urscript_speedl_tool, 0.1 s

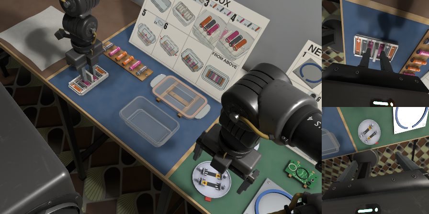R 187 644 300, 0 100 0, 77 0 -64, 110. L -173 793 699, 0 100 0, 64 0 77, 27. Camera 825, 7 81 59, 100 -9 0

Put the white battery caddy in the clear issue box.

speedl(in_tool([0.000, 0.000, 0.000, 0.00, 0.00, 0.00]), a=5) # right
rq_move(0) # right
speedl(in_tool([0.000, 0.000, 0.000, 0.00, 0.00, 0.00]), a=5) # left
rq_move(255) # left
